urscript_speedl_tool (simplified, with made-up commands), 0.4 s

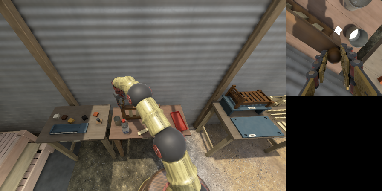R -196 847 669, 0 100 0, -75 0 -66, 26. Camera 1082, 0 73 68, 100 0 0

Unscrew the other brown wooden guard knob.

speedl(in_tool([0.000, 0.000, 0.000, -0.01, -0.01, -2.09]), a=5)
rq_move(223)
